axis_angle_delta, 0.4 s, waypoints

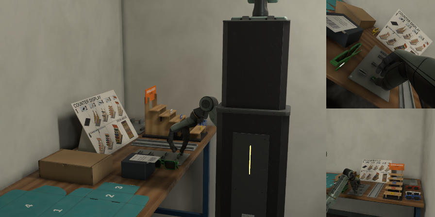R 166 366 53, 0 8 -100, 1 100 8, 14, tips 19 39 149, 31 73 150, 8 73 149, -13 48 80. Base. Camera -1645 -138 656, 93 30 -21, 30 -95 -1

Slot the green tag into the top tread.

position: 0.0 -0.1 -2.1; rotation: 0.17 0.96 0.21 0.1; gripper: 1.4; thumb: 0.0 0.0 0.0; index: 0.0 0.1 0.0; middle: 0.0 0.1 0.0; ring: 0.0 0.0 -0.1
base: 0.0 0.0 0.0
